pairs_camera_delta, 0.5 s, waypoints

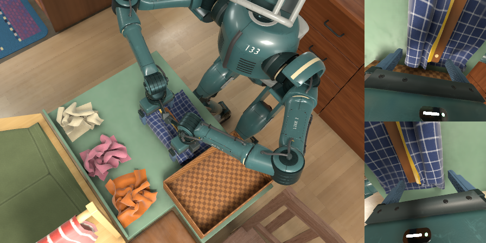R -93 -32 1304, -4 42 91, -80 53 -28, 110. L 15 96 1251, -4 41 91, 79 -54 28, 110. Base. Camera 1212, 4 -42 -91

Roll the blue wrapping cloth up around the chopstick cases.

R: position x=+0 y=+5 z=+12 | L: position x=-1 y=+5 z=+11 rotation rx=+0.0 ry=-0.1 rz=+0.1
